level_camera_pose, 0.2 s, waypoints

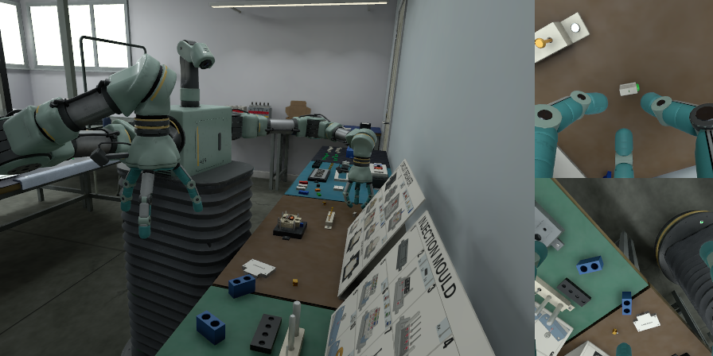R -200 244 615, 0 100 0, -6 0 100, 142, tips 0 -82 147, 71 41 147, -71 41 147. L 355 429 1243, 0 100 0, 19 0 98, 36, tips 0 26 147, 22 -13 147, -22 -13 147. Base. Camera 485, 1 26 96, 100 -4 0
R450561404500600500494500600142t500500500i500500500m500500500 L589607561500600500519500598036t500500500i500500500m500500500 B500500500

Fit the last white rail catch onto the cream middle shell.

L590609562500600500510500600036t500499500 B500501500
